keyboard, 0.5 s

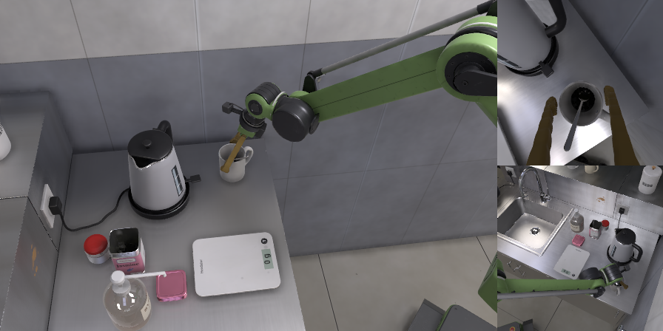R -37 1060 954, -36 93 9, 23 0 97, 96. Camera 1145, 1 76 65, 100 -2 0

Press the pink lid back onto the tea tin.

> d16 r54 s17 q1
